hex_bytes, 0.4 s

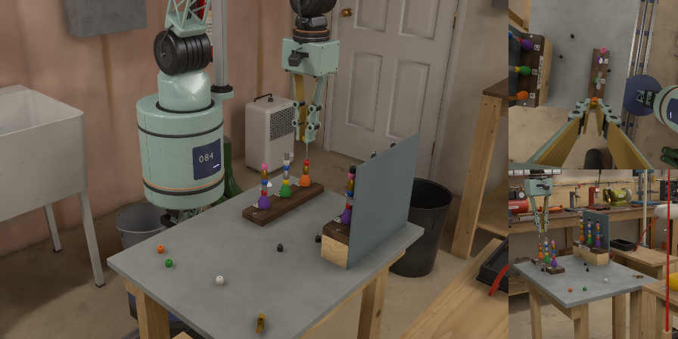R 138 490 1256, 0 100 -2, -72 1 69, 14. Camera 682, 0 43 90, 100 -1 0

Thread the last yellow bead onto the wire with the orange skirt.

72986881E800800800F0A
